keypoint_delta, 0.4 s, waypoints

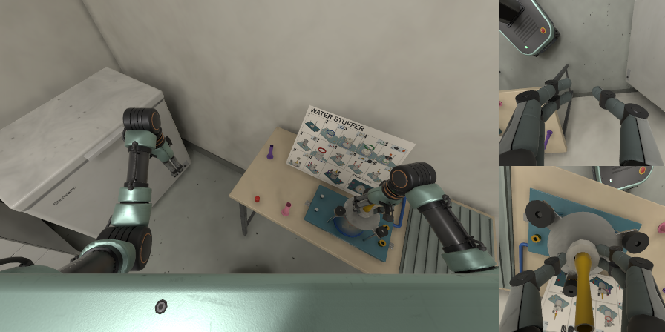R 415 683 253, 0 100 0, -98 0 20, 41, tips 0 -30 145, 12 28 146, -12 29 146. L -284 623 390, 0 100 0, -77 0 63, 30, tips 0 24 146, 12 -23 147, -12 -23 147. Base. Head 0 57. Camera 1654, 0 84 54, 100 0 0

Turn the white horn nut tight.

R500500501460500471538500529t500514496i500490497m500488497 L500500500496500503503500497t500500500i500500499m500499500 B500500500
